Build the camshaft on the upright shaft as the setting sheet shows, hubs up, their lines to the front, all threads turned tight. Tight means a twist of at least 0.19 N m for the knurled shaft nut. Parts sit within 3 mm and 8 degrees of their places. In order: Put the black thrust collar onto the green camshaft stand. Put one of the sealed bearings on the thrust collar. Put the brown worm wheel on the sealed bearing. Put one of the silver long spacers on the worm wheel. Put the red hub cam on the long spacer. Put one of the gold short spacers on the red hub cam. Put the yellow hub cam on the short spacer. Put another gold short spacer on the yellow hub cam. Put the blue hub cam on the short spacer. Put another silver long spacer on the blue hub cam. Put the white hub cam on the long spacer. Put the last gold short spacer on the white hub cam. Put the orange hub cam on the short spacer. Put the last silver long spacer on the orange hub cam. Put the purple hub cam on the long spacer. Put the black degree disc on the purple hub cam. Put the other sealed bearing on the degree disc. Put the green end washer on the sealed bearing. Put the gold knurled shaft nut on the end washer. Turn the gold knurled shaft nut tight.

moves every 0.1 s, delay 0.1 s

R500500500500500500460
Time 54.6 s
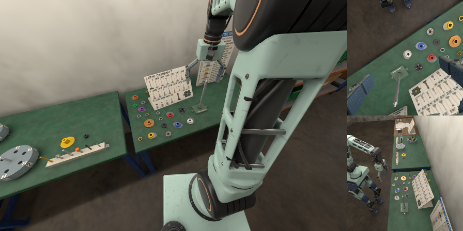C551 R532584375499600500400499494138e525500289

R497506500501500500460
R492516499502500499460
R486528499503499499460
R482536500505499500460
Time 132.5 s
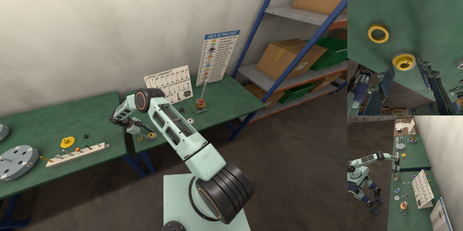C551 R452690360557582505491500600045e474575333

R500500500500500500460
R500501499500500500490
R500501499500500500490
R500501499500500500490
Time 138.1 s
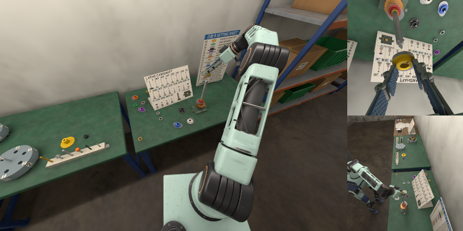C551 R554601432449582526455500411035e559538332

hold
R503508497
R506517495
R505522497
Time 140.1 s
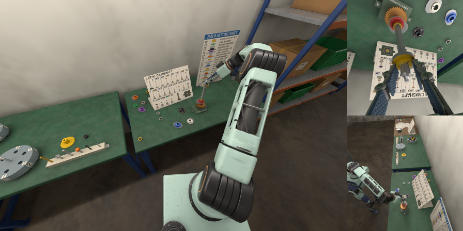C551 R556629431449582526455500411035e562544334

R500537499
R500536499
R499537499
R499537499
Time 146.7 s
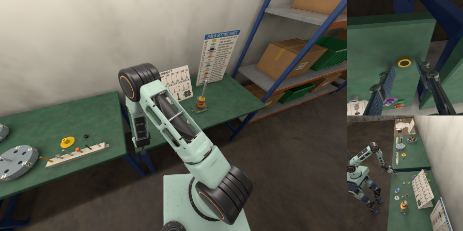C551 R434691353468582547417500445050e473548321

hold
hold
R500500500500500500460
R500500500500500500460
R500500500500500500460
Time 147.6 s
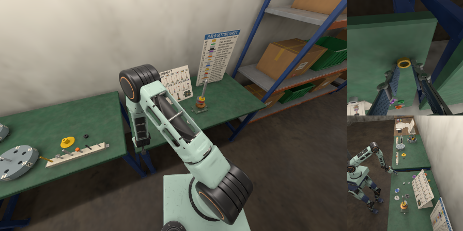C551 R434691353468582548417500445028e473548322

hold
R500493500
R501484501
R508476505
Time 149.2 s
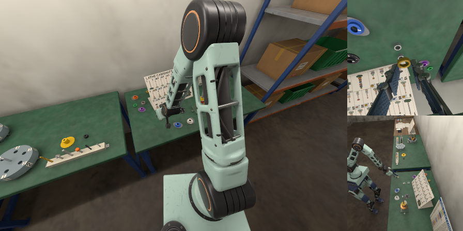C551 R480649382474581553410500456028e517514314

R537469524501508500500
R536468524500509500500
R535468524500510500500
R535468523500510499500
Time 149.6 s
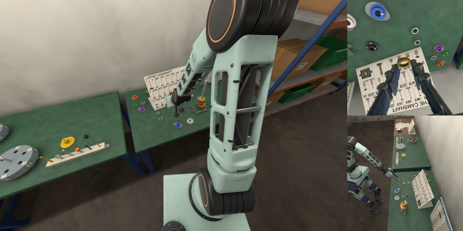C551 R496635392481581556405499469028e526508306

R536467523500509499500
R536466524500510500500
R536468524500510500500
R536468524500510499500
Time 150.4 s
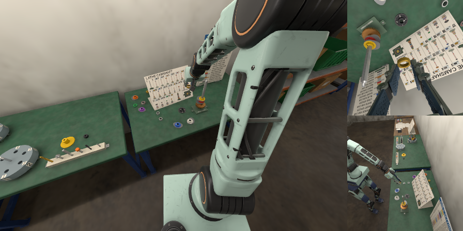C551 R527607413497582558400499496028e530504298

R540478526500508499500
R542485527500508500500
R544492527500508500500
R539501524500506500500
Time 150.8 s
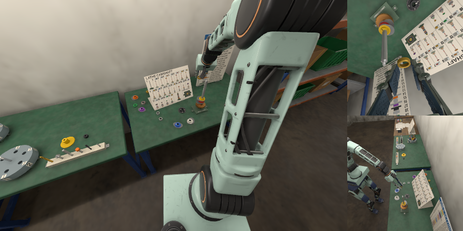C551 R544602423503582557400500507028e534507305

R531506520501504500500
R523507515501503499500
R515506509
R507503504
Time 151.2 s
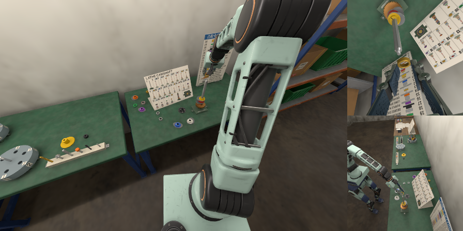C551 R555605430506582557401500511028e537511311

R502501501500501500500
hold
hold
R501507500
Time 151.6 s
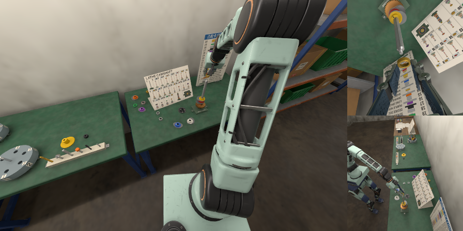C551 R555605430507582557401500512028e537511312

R502513500
R501517500
R500516500
R500515500
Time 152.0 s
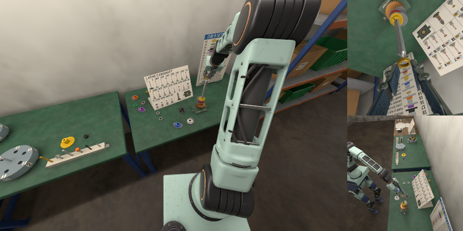C551 R555612431507582557401500512028e538513314

R500512500
R500511500
R500511500
R500515500
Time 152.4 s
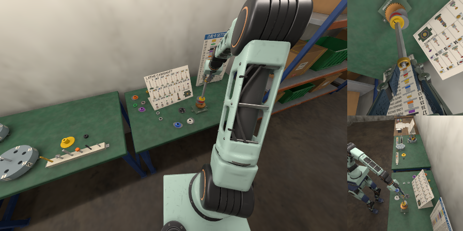C551 R555617431507582557401500512028e539515316

R499521500
R499527500
R499531499
R499533500
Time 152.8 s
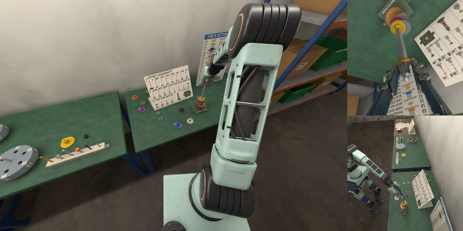C551 R555629431507582557401500512028e540519321

R499533500
R499533500
R499532499
R499533499
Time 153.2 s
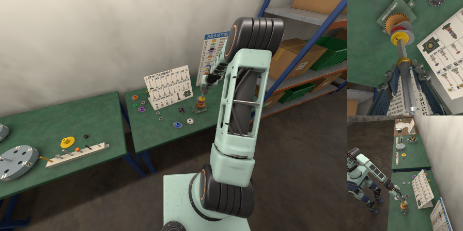C551 R555643431507582557401500512028e541525327

R499532500
R499527500
R499520500
R499513499
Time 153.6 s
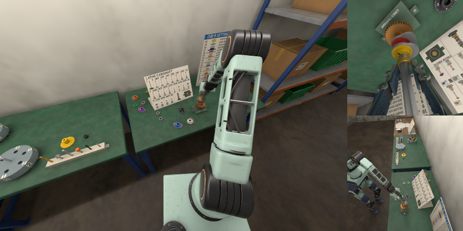C551 R555654431507582557401500512028e542531332

R499507499
R499504500
R499503500500499501522
hold
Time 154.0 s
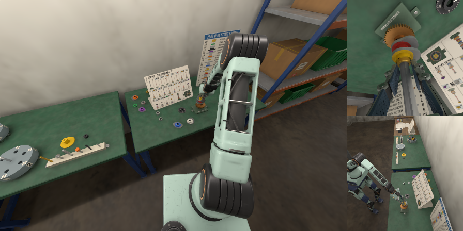C551 R555656431506582557401500511034e544533333

R499500500
hold
hold
hold
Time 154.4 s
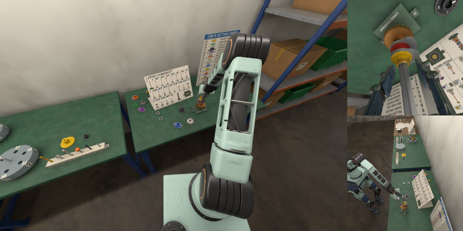C551 R555656431506582557401500511050e544533333

hold
R500500500
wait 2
R499491494500500500506
R498481487
R498471480
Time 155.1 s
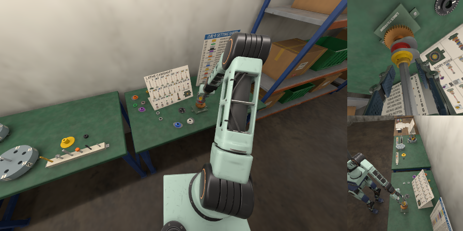C551 R555652428506582557401500511056e544529330

R496466476499500500500
R492461473497500500500
R487459472495501500500
R481460473494503500500
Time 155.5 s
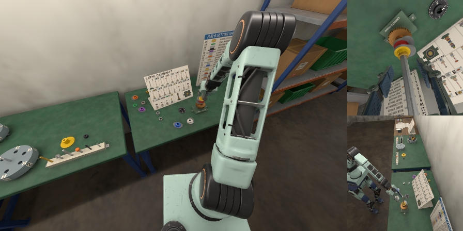C551 R552638418506583555401500511056e539515317

R475463476492505501500
R467468480491508502500
R461472484491512502500
R454481487491514501500
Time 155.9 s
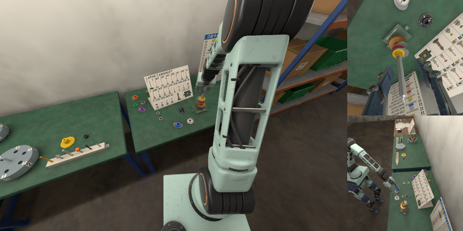C551 R540623408509589546402499521056e523508306

R450488489492516501500
R449500491494517501500
R450510491496517501500
R455520490499517501500
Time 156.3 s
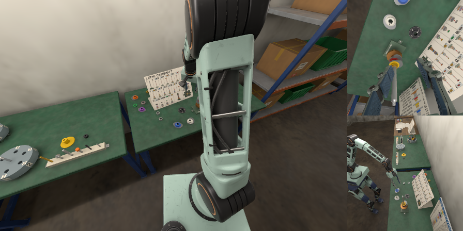C551 R517620403517593532411500546056e507510305

R460528489501518500500
R467534487503518498500
R472538486504517497500
R479541485505516496500
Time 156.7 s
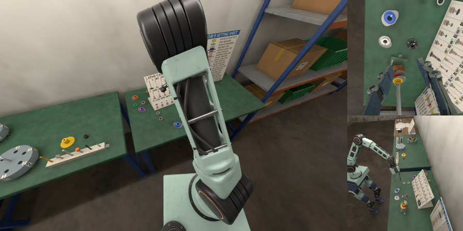C551 R503632398526592529425500566056e489519306

R484542485505516495500
R488545484505516494500
R491546483505516493500
R494548483505515493500
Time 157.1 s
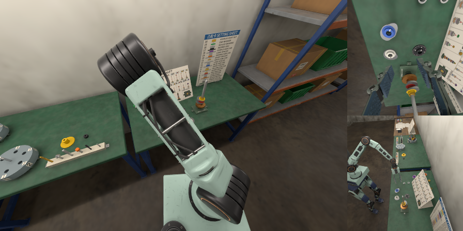C551 R497651391540587528443500582056e469535305

R496548483504514494500
R500543486502511496500
R503536490501508498500
R504527494501506499500
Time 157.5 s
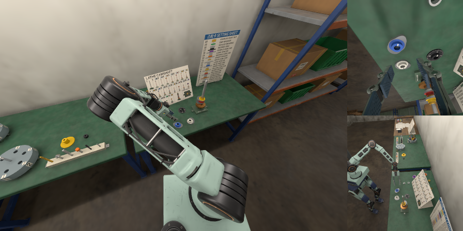C551 R496671384552582523460500592056e458554306

R503518497500504500500
R502508499
hold
hold
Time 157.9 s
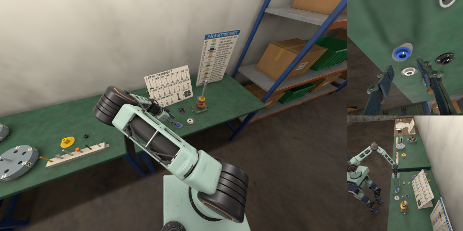C551 R497677383554582520464500593056e457558308

hold
R504506500
R508513501
R512521501
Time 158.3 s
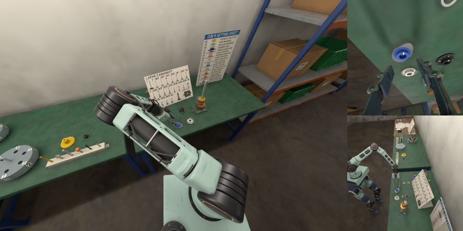C551 R500681384554582520464500593056e457559309

R512524502
R511521502
R508515503
R505509502
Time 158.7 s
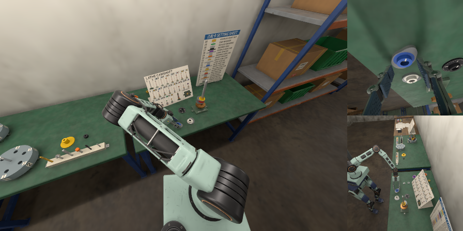C551 R504689385554582520464500593056e458566313

R503505501
R501502500
hold
hold
R499500500500500500460
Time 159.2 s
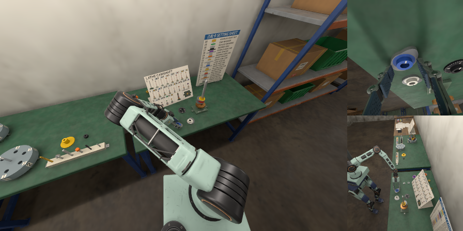C551 R504690385554582520464500593056e458567313

R500501500500500500460
R500501500500500500460
R501501499500500500460
R501501499500500500464
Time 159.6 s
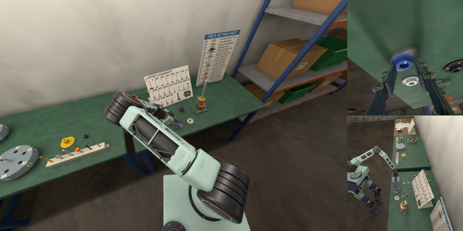C551 R504690385553582521464500593036e458567313

hold
hold
hold
R501493500
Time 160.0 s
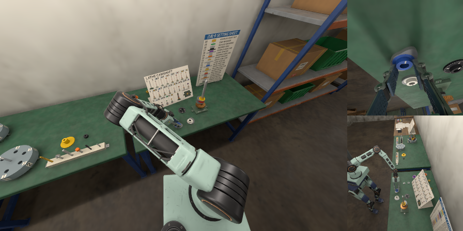C551 R504690385553582521464500593035e458567313

R501484499
R501470500500498500500
R502461500499495501500
R504454499499490502500
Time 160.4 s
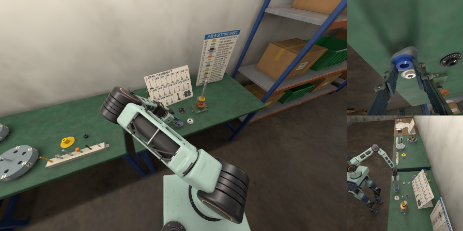C551 R505679385552583522461500592035e459557310

R507450498498485503500
R510452498497483503500
R512455500497482504500
R512460502496482504500
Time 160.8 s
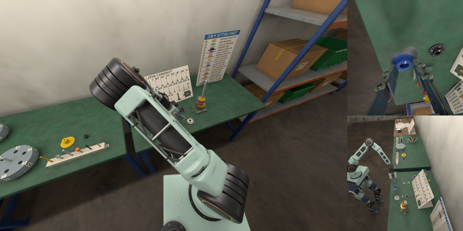C551 R509656384538587532436499577035e471533305

R512461502496483503500
R512464505496483503500
R511465507496482503500
R511466509496482503500
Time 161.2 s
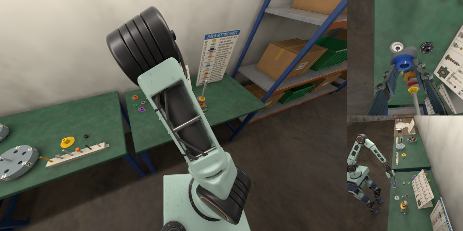C551 R514643386527590535420500560035e491515302

R510467511497482502500
R510468514498482501500
R510469516498482501500
R509470517499482501500
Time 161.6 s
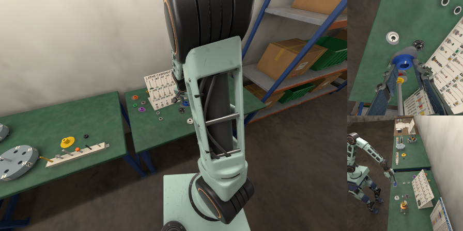C551 R519627392513592537406500533035e511507300

R509470519500481500500
R508472520501481500500
R507473521501481500500
R508474522502481500500
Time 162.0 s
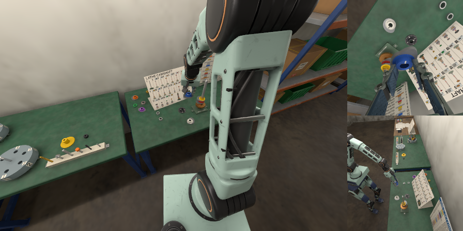C551 R522617400503592540400500508035e523504299

R508474523503481500500
R509475524504482501500
R511476525505482501500
R515476525506482501500
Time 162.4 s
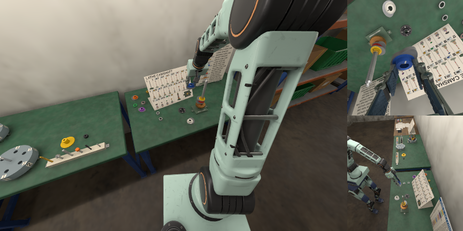C551 R526606411491589544402500481035e532505301

R517478524505482501500
R523481524505481502500
R529486523505482502500
R536492522505482503500
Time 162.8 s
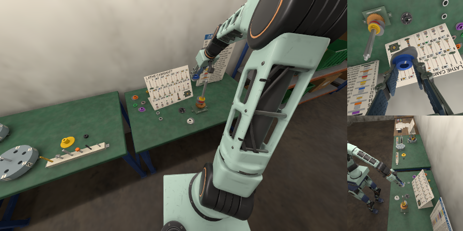C551 R537597422474585546412500452035e544509306

R538498520505482503500
R537505519504485502500
R532509518503487501500
R522509514502491501500
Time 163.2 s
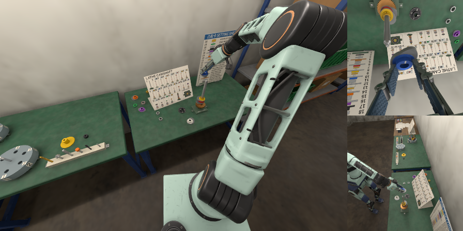C551 R552600431462582542425500433035e559521316

R514507510501495500500
R506502505
R502500501
hold
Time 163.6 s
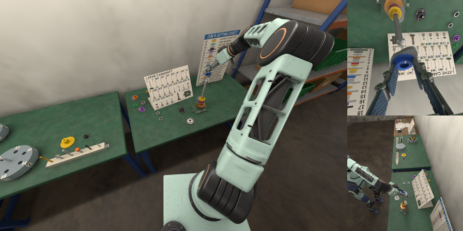C551 R554601433461582542427500431035e562525320

R500499499500500500500
R500499500
hold
R500501499
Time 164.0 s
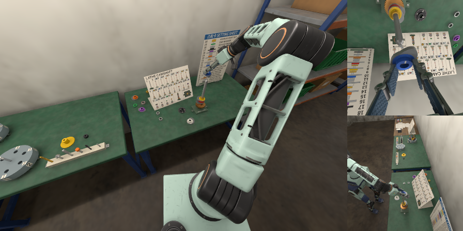C551 R554601433461582541427500431035e562525320

R503509497
R505517495
R504521495
R501520498
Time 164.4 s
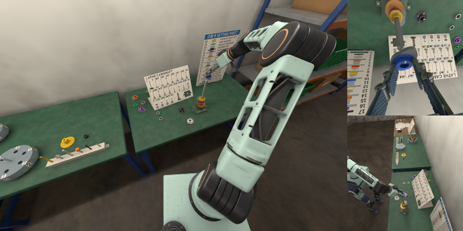C551 R556608431460582542427500431035e564526320

R499516499500499500500
R500512500
R501508500
R500507499
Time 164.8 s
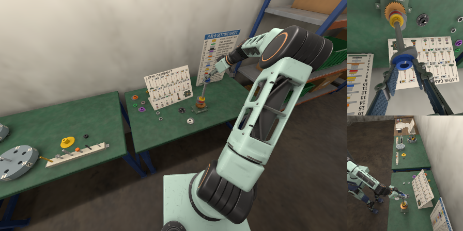C551 R556614431460582541428500431035e565528321

R500507500
R500506500
hold
hold
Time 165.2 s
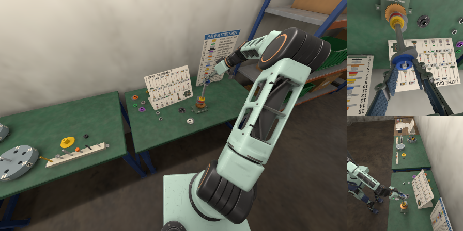C551 R556616431460582541428500431035e565529321

hold
R500509500
R500520500
R500531501
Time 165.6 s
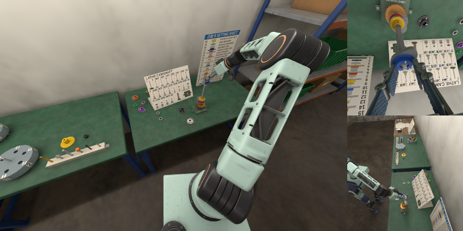C551 R556620431460582541428500431035e566530322

R499535500
R499538500
R500538500
R500539500
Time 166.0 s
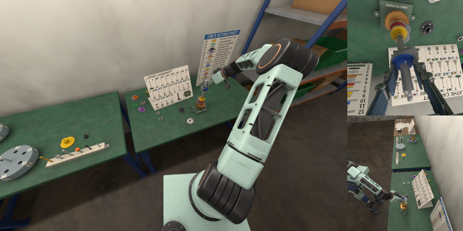C551 R556638431460582541428500431035e570537326

R499537501
R499530500
R499520500501500500500
R499512500
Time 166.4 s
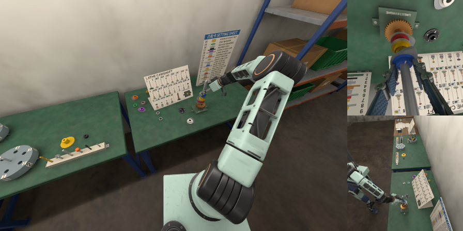C551 R556649431460582541428500431035e572544329

R500507500
R500504500
R499502500500500500521
hold
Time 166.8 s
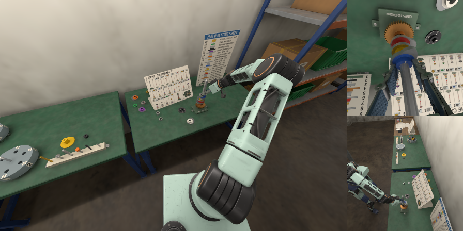C551 R556651431460582542428500431038e573546330

hold
hold
hold
R501501500
